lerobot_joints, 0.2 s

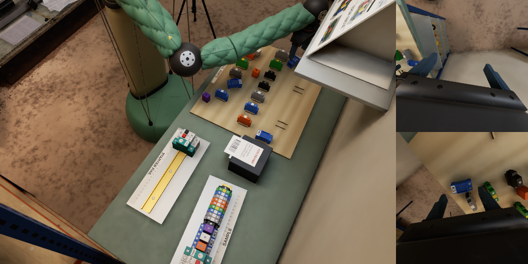R joints 54 -2 -71 81 -130 100 74, 691 287 83, 0 1 -100, -2 -100 -1, 73. L joints 6 106 -24 129 91 -66 35, 498 548 253, 0 0 -100, 0 100 0, 110. Torso joints 866. Base. Camera 1075 -625 953, -37 34 -86, 67 74 0
{"right_j1.pos": 53.6, "right_j2.pos": -2.3, "right_j3.pos": -70.8, "right_j4.pos": 81.1, "right_j5.pos": -130.2, "right_j6.pos": 100.3, "right_j7.pos": 74.2, "right_grip.pos": 66, "left_j1.pos": 5.7, "left_j2.pos": 105.8, "left_j3.pos": -24.4, "left_j4.pos": 128.7, "left_j5.pos": 91.1, "left_j6.pos": -65.8, "left_j7.pos": 34.6, "left_grip.pos": 100, "t1.pos": 865.8, "forward.pos": 0.0, "left.pos": 0.0, "turn_left.pos": 0.0}

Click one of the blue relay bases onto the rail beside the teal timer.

{"right_j1.pos": 53.0, "right_j2.pos": -2.3, "right_j3.pos": -71.6, "right_j4.pos": 80.1, "right_j5.pos": -130.7, "right_j6.pos": 98.9, "right_j7.pos": 73.7, "right_grip.pos": 66, "left_j1.pos": 5.7, "left_j2.pos": 105.8, "left_j3.pos": -24.3, "left_j4.pos": 128.7, "left_j5.pos": 91.0, "left_j6.pos": -65.8, "left_j7.pos": 34.6, "left_grip.pos": 100, "t1.pos": 865.8, "forward.pos": 0.0, "left.pos": 0.0, "turn_left.pos": 0.0}
